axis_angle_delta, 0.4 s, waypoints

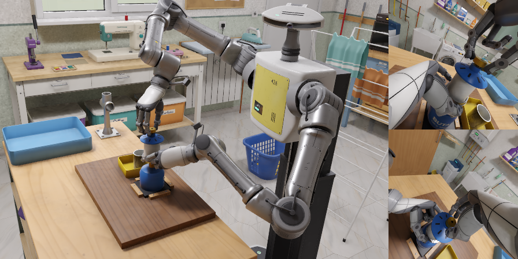R 571 -28 267, 0 -1 -100, 83 55 0, 34, tips 14 25 135, 26 76 135, 7 75 135, -11 43 71. L 564 -19 161, 25 -85 -47, -96 -28 0, 43, tips 12 -11 134, 17 -92 135, 7 -48 68, -11 -46 60. Base. Camera 919 1141 818, -36 -84 -41, -92 38 4

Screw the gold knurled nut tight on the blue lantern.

right position: -0.1 0.1 0.0; rotation: 0.98 0.22 -0.01 0.4; gripper: 2.3; thumb: 0.2 0.8 0.0; index: -0.1 -0.7 0.0; middle: 0.0 -0.8 0.0; ring: 0.0 0.0 0.0
left position: 0.0 0.0 0.0; rotation: 0.70 0.69 -0.19 0.1; gripper: 2.9; thumb: 0.1 -1.5 -0.1; index: 0.1 1.5 -0.1; middle: 0.0 0.0 0.0; ring: 0.0 0.1 0.1
base: 0.0 0.0 0.0
